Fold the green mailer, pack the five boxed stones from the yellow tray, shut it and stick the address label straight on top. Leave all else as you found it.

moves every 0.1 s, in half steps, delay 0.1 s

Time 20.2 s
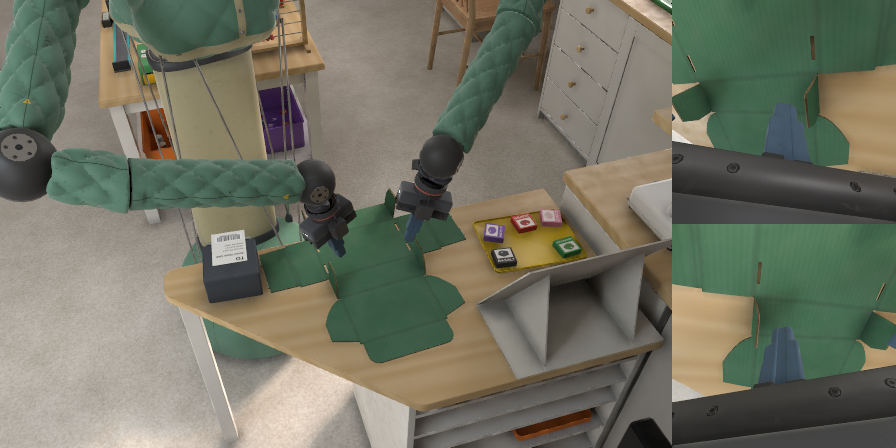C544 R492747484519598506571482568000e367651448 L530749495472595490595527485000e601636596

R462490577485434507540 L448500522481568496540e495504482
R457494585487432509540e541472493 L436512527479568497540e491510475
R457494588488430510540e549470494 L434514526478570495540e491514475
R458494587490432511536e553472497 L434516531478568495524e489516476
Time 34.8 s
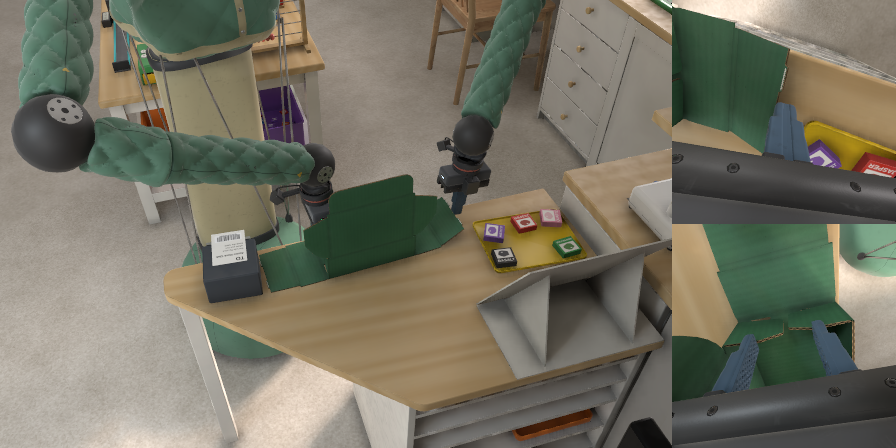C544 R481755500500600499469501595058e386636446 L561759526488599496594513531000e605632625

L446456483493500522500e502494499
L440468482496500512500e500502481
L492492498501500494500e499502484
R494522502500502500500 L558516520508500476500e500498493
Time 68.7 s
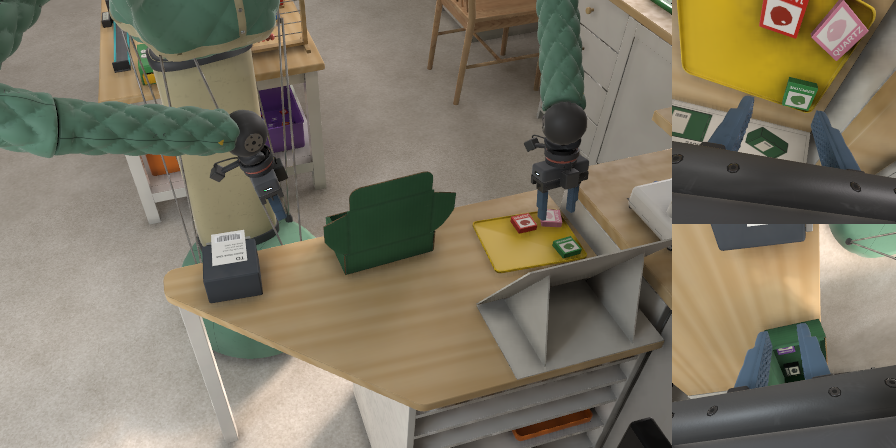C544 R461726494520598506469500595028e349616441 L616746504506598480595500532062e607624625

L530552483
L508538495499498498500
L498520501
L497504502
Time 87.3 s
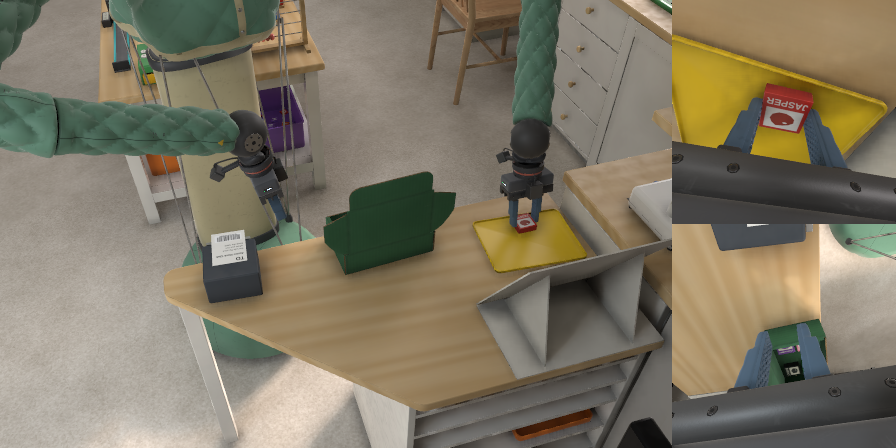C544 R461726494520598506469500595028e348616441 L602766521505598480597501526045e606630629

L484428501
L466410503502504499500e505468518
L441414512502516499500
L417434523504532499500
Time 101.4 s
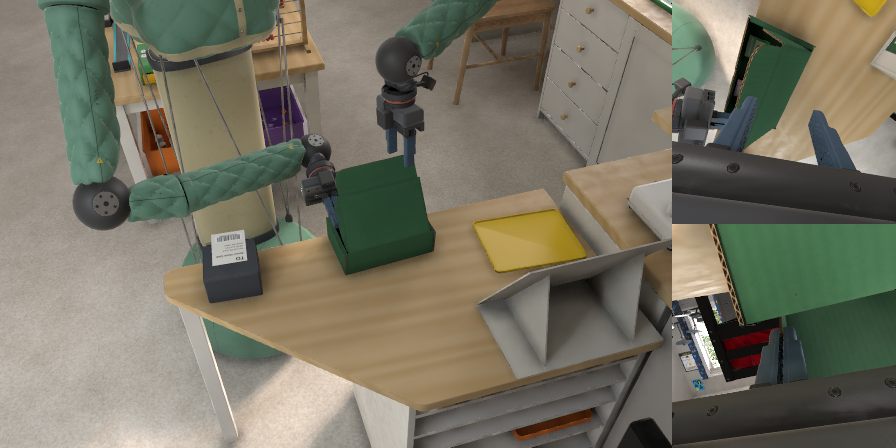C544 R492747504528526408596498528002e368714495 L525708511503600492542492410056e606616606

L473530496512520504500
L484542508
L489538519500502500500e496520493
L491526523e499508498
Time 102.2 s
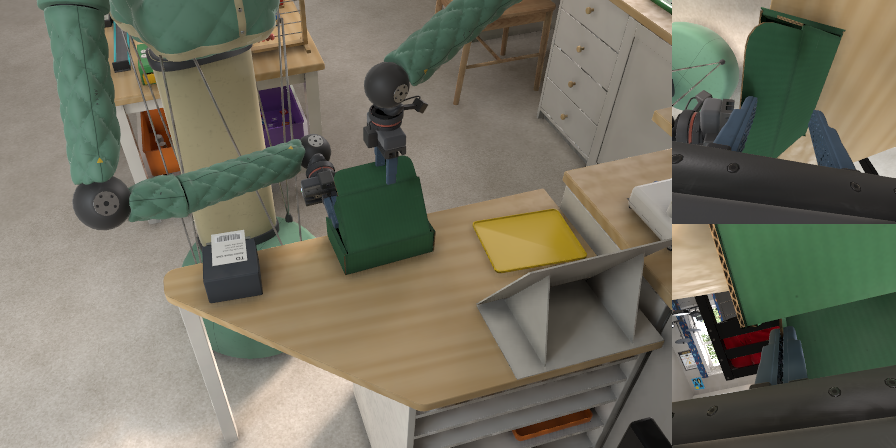C544 R492747504528525407596498528002e368714495 L518720515500600500530500405056e604621596

L497538509e495524496
L498536504
L499534496
L502528492
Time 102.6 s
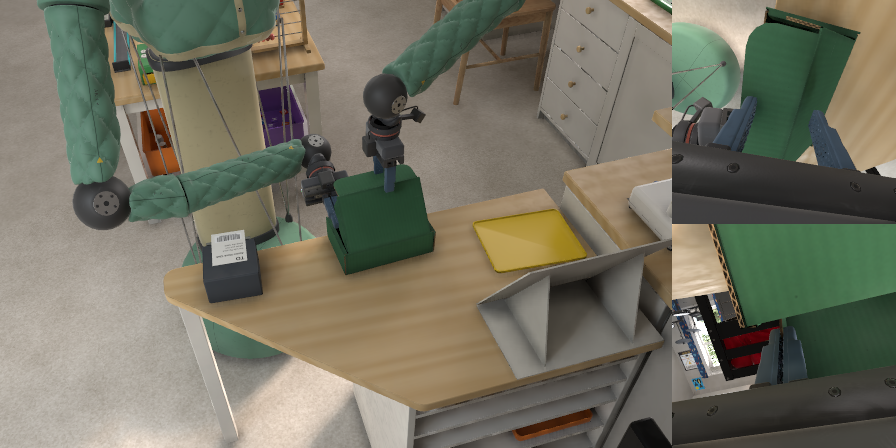C544 R492747504528526407596498528002e368714495 L518728517499600500530501405056e603624596

L502516492
L499506496
hold
hold
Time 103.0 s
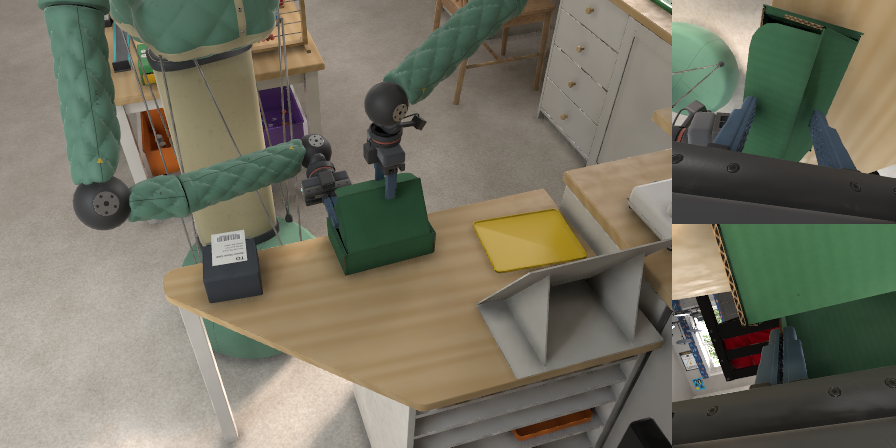C544 R492747504527526407596499528002e368714495 L518730516499600500530501405056e603626595

R499496503499500498518
hold
hold
hold
hold
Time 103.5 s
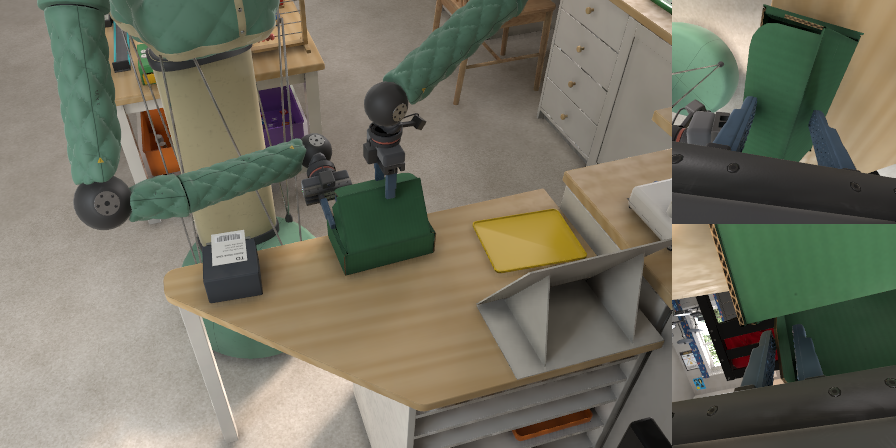C544 R492747504527526407596498528020e368714495 L518730516500600500530500405056e603626595

hold
R495496503
R491492515e491516523
R486488530500502500500e478534547
R478482543e466546570
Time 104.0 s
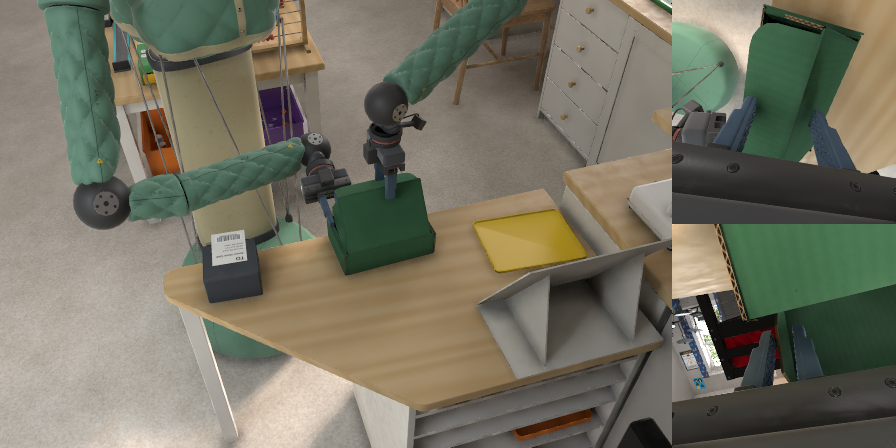C544 R492746506527526407596498528020e367715497 L518731516499600500530500405056e603626595

R469478544502500503500e453546574
R455482522513492513500e433526548
R444488491524484525500
R433490467530478535500
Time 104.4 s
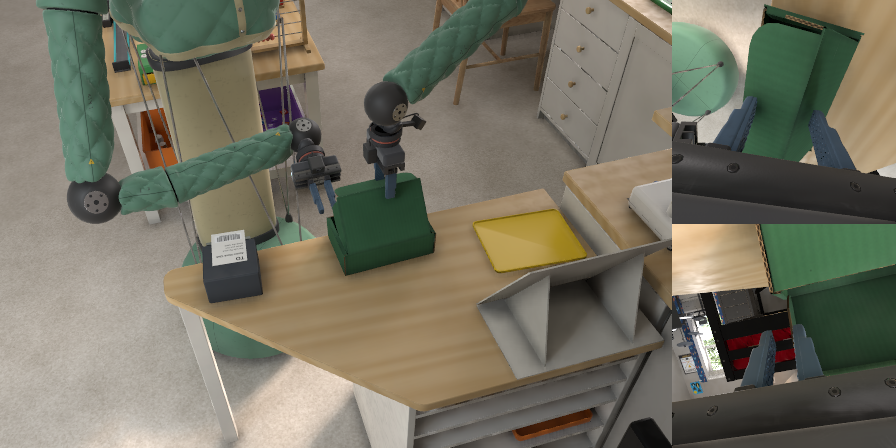C544 R484743512528534410595503530020e357723510 L518730516499600500530500405056e603626595

R437492458533474536500e424452438
R455496448536470536500e439442428
R481498441535468535480e464440426
R507504434535466532500e489438424
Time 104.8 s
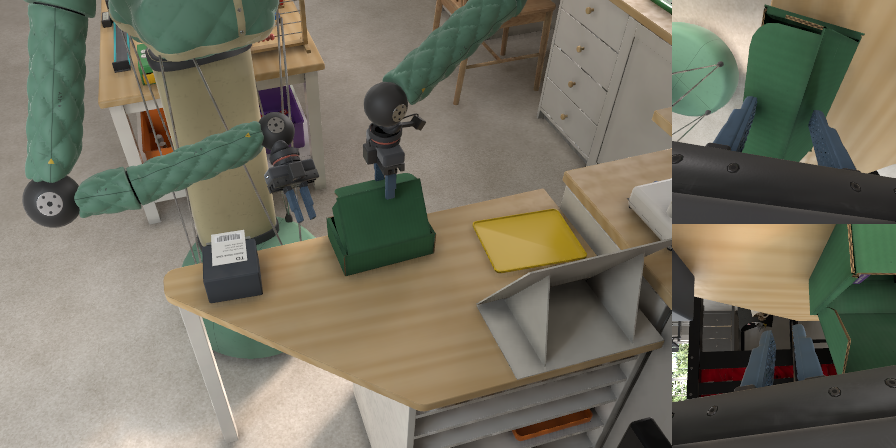C544 R474742502532561428584517551020e341715499 L518730516500600500530500405056e603626595

R524508427534464530500e504436421
R534510423536462529500e515432421
R535510422536460526500e522430424
R541510431537458524500 L498500501
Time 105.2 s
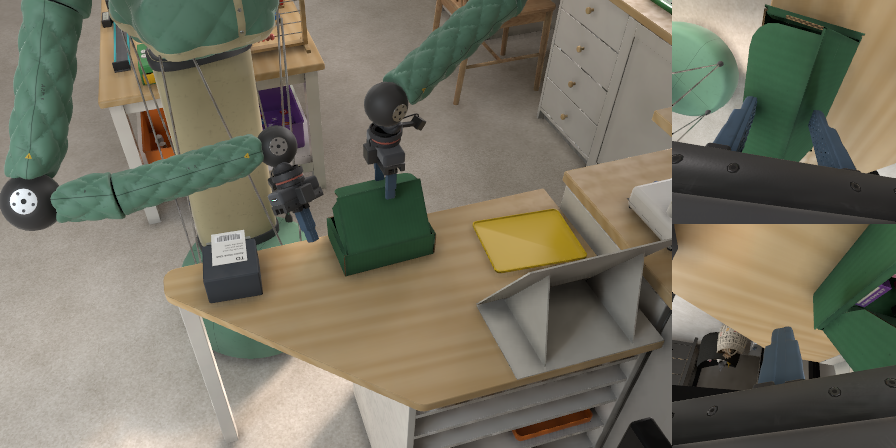C544 R478744489532581450567519572000e340702483 L518731516499600500530500405056e603626595

R548510445537458521500
R558510465538456518500
R563512487538456514500
R570514505538456511500
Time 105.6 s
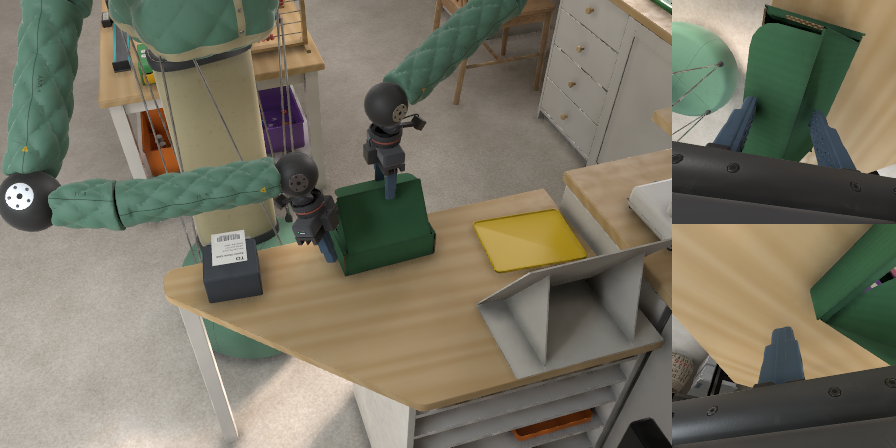C544 R488747477528594482539505592000e348690471 L518731516499600500530500405056e603626595

R576514515539456508500
R581514521539456505500
R582514523540456503500
R582514523539456498500
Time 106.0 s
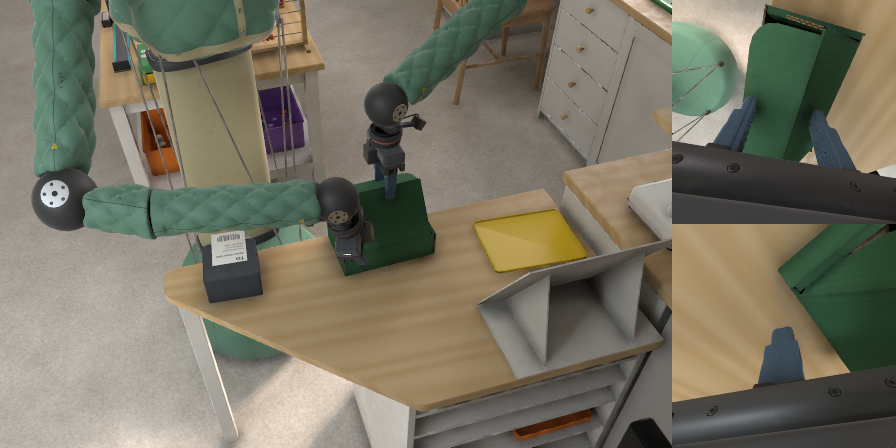C544 R507751480521595522505477597000e367687468 L518731516499600500530500405056e603626595

R577514524538458497500
R559512524533464495500
R542510525526472495500
R522514531514486496500
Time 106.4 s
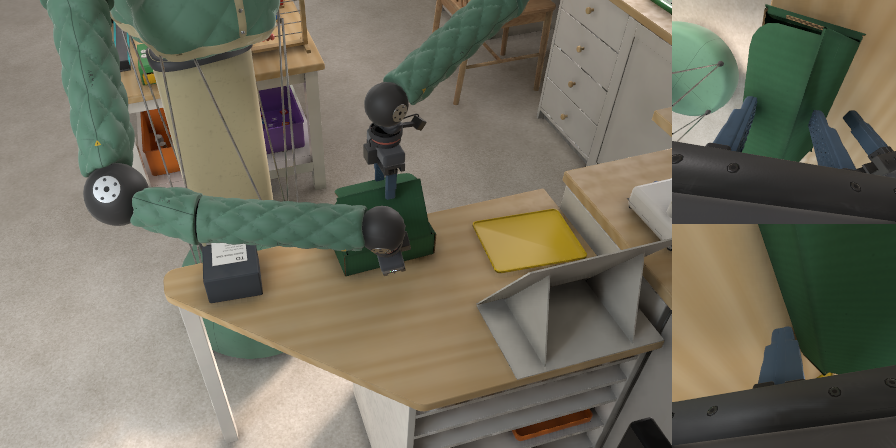C544 R522754484512586550478453585000e388689472 L518731516499600500530500405056e603626595

R511516536 L497502502500500500494
R504514536500500500500 L496512505502500499500
R500510529 L495524510499502498495
R498506518 L494534513481502493500
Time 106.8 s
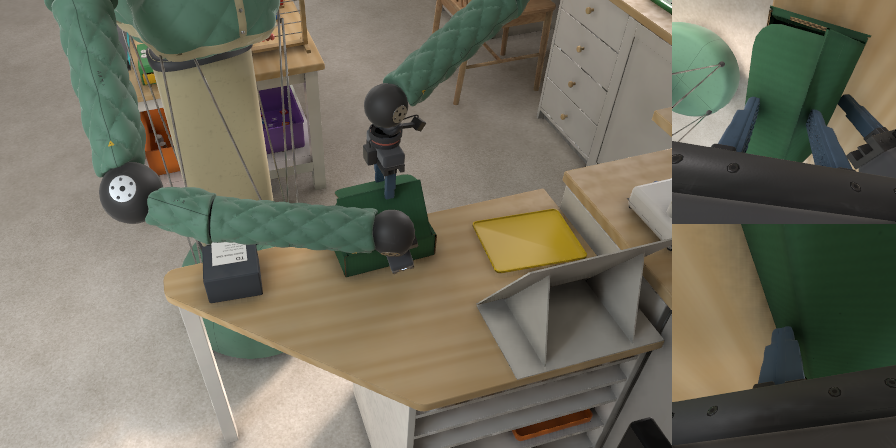C544 R524758491511583554474450583000e394692476 L518732516499600501530501405047e603627595

Re513498501 L496534512465500490495
L496530512455500486500
L497526509455500486495
L496522505459500488500
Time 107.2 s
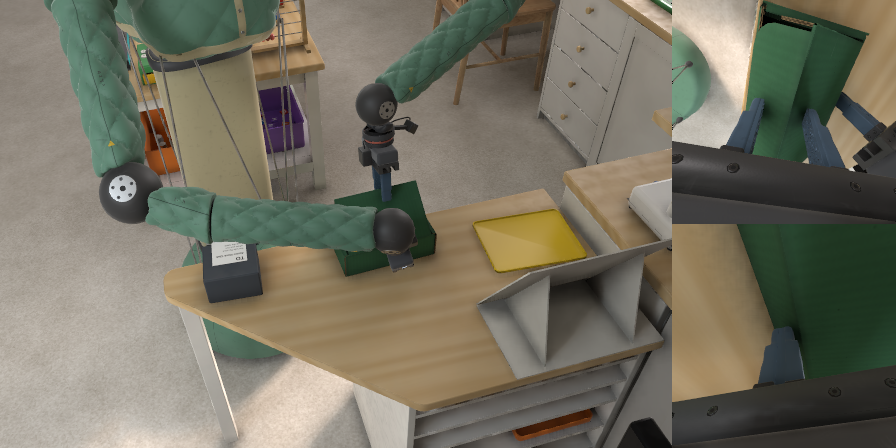C544 R524758492511584554475450583000e394691476 L517739519507597478529477407039e603633602

L497520502464500488497e497534528
L497516502472500490500
L497516502480500494500
L497516502483500496500
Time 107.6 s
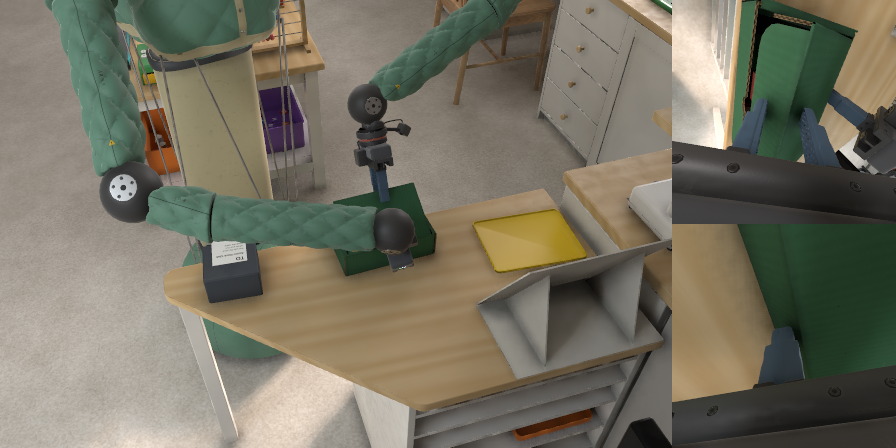C544 R524758492511583554474450583000e394691476 L517743520513589457526455415036e603639608

L497514502485500495500
L497514502488500496500
L498512504494500499514
L495508508511500502500
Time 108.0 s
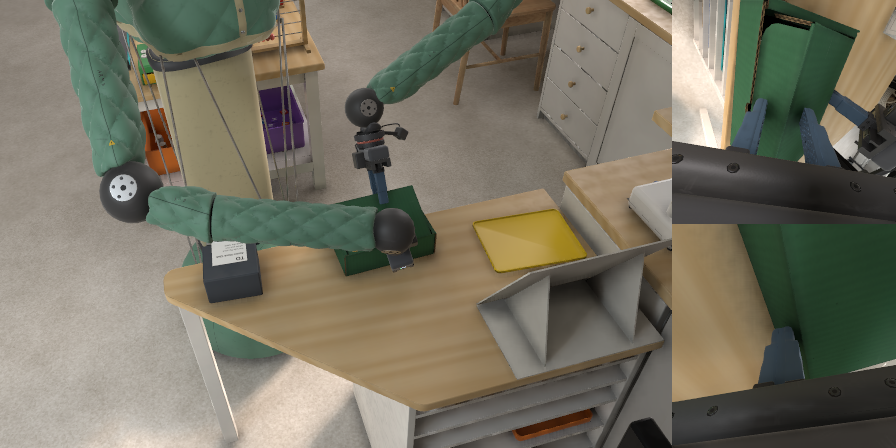C544 R524758492511583554474450583000e394691476 L517746521515585450525447419036e602644611

L494506513526500507519
L493504512530500509500
L493504512524500508500
L493510512524500508500e499484469
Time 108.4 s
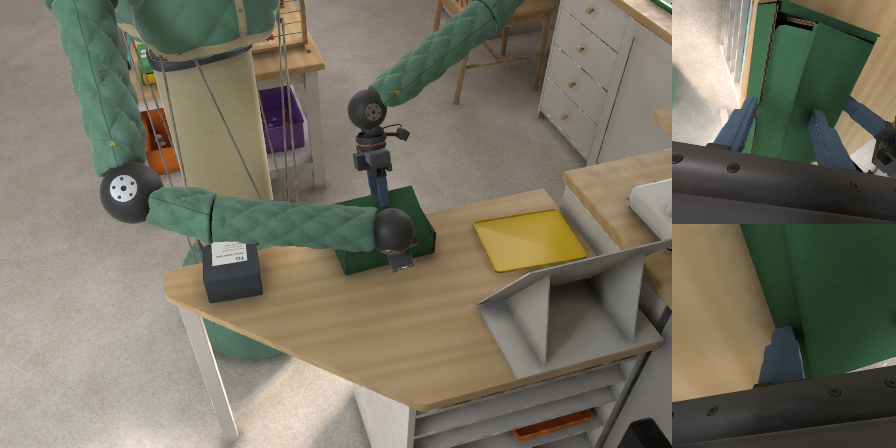C544 R524759493511583554475450583000e394692476 L516747523511592464527462412056e602642609

R497496499 L494518513524500508500e497488466
R496490491 L495518508523500506500e499488465
R491480479 L497520507520500506500
R483462463 L496516505515500505500
